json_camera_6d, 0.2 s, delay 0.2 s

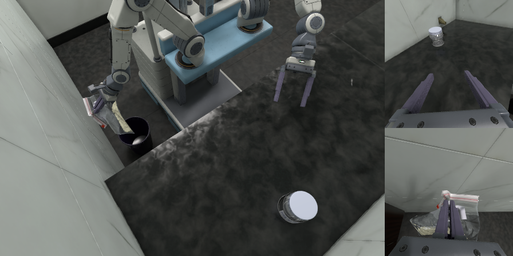R -421 -80 970, -63 53 56, -49 -84 24, 4. L 331 -93 755, -19 97 18, -97 -21 12, 78. Camera 1612, -1 -44 -90
{"right": {"position": [-0.421, -0.080, 0.970], "rotation": [-0.598, 0.127, -0.791, -0.493, -0.837, 0.239], "gripper": 0.004}, "left": {"position": [0.331, -0.093, 0.755], "rotation": [-0.157, 0.157, -0.975, -0.970, -0.210, 0.123], "gripper": 0.078}}

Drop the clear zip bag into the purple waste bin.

{"right": {"position": [-0.437, -0.082, 1.097], "rotation": [-0.662, 0.072, -0.746, -0.329, -0.922, 0.203], "gripper": 0.000}, "left": {"position": [0.331, -0.093, 0.755], "rotation": [-0.157, 0.157, -0.975, -0.970, -0.210, 0.123], "gripper": 0.078}}
